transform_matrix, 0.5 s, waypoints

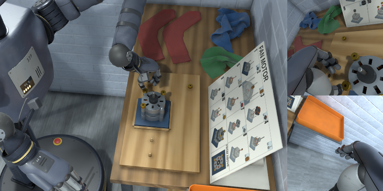R 403 -271 278, 0 0 -100, 100 0 0, 96, tips 15 -12 123, 21 106 124, 4 106 125, -13 107 122, -28 104 102. L 429 234 117, 0 0 -100, -50 -87 0, 29, tips 12 -23 125, 24 -67 126, 6 -67 125, -10 -40 66, -22 -39 59. Camera 721 -523 1049, -24 58 -78, 92 38 0
right matrix: 0.000 1.000 0.000 0.403 1.000 0.000 0.000 -0.271 0.000 0.000 -1.000 0.278; gripper: 0.096; thumb: 0.015 -0.012 0.123; index: 0.021 0.106 0.124; middle: 0.004 0.106 0.125; ring: -0.013 0.107 0.122; little: -0.028 0.104 0.102
left matrix: 0.868 -0.496 -0.003 0.429 -0.496 -0.868 -0.002 0.234 -0.002 0.003 -1.000 0.117; gripper: 0.029; thumb: 0.012 -0.023 0.125; index: 0.024 -0.067 0.126; middle: 0.006 -0.067 0.125; ring: -0.010 -0.040 0.066; little: -0.022 -0.039 0.059

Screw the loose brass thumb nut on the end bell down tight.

right matrix: 0.001 1.000 -0.001 0.404 1.000 -0.001 0.000 -0.271 0.000 -0.001 -1.000 0.277
left matrix: 0.869 -0.495 0.002 0.447 -0.495 -0.869 -0.001 0.227 0.002 0.000 -1.000 0.117; gripper: 0.022; thumb: 0.017 -0.029 0.124; index: 0.024 -0.067 0.125; ring: -0.010 -0.040 0.065; little: -0.021 -0.039 0.059
